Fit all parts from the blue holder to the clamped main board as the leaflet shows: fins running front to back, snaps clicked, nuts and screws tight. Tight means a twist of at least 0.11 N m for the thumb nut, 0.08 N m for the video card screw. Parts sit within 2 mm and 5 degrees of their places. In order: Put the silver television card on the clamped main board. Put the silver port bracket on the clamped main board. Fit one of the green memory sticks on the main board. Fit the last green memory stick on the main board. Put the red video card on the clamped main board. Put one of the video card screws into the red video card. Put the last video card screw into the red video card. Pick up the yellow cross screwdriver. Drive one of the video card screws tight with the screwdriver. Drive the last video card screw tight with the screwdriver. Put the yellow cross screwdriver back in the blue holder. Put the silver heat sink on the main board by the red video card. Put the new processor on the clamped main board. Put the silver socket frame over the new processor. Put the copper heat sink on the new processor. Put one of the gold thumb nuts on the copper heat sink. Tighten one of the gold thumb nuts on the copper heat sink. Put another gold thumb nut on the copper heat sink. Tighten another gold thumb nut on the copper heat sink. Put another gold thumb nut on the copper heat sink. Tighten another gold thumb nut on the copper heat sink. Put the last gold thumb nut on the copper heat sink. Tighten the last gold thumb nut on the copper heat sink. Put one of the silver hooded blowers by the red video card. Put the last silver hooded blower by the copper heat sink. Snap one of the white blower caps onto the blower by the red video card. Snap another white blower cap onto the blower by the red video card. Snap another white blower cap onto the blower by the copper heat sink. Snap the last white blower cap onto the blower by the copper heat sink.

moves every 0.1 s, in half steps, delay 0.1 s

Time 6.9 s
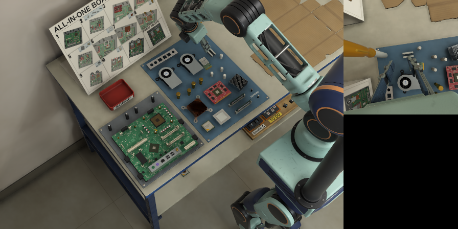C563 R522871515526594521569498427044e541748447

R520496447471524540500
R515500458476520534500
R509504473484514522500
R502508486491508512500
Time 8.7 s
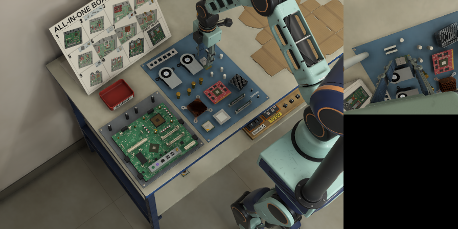C563 R525877503501600498557498418044e560742458

R500510500
hold
R500500500
R500498500500500500479
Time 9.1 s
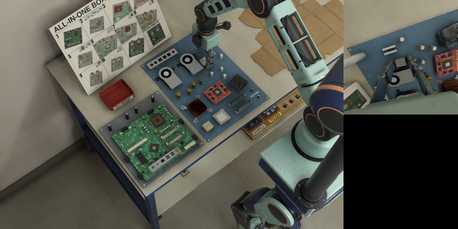C563 R524880503502600498557498418044e559744459

hold
hold
hold
hold
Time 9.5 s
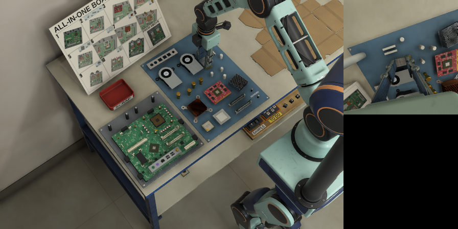C563 R524880503502600498557498418032e559744459

hold
hold
hold
R500482500
R500462500
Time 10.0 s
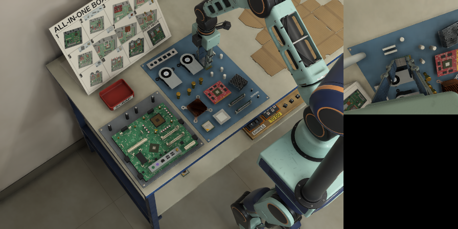C563 R524879503502600498557497418032e559744459

R498442494
R492432483
R475442461500500500500e491454459
R460466435
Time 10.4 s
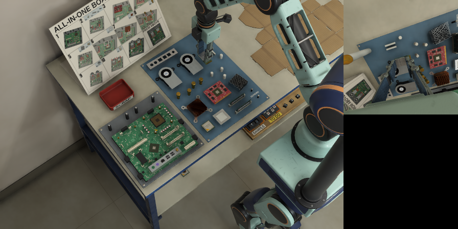C563 R523866501501600499557498418032e562736455

R448484416
R448494409500498500500
R448500409
R445500409
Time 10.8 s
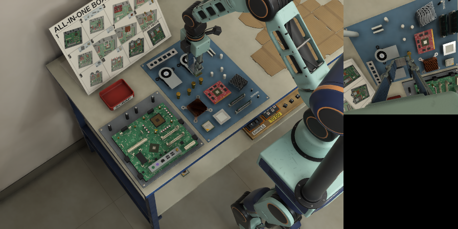C563 R512863482501600499557499418032e556729444

R444500407
R448500409500498500500
R448500409498498501500
R446500410498498501500
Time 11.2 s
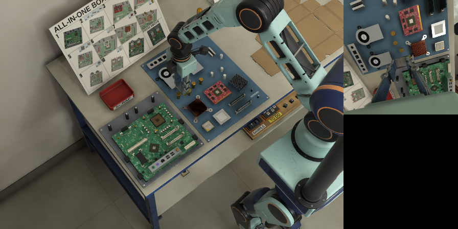C563 R500863462501600500558499419032e548727434

R445500409
R448500409
R446500407
R446500407500498503500
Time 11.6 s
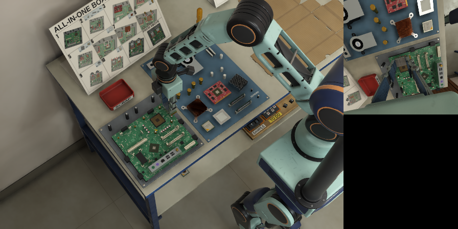C563 R489863442501600499559499419032e541726424

R445500409
R448500409
R446500407500498500500
R448500409e469518440
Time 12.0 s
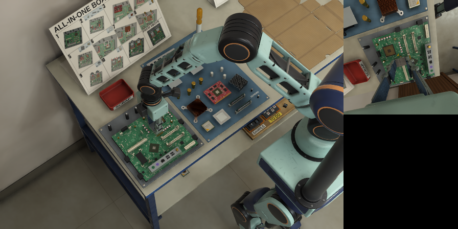C563 R477863422500600500559500420032e535728413

R451506417e473520445
R456514423
R469526450
R484534472
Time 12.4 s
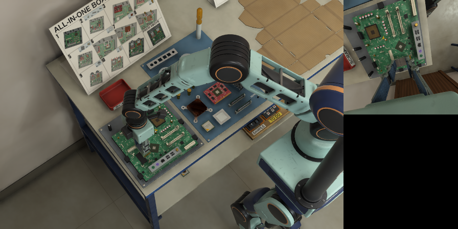C563 R466865405500600500560500420032e529733401

R495528491
R499518498
R500510500
hold
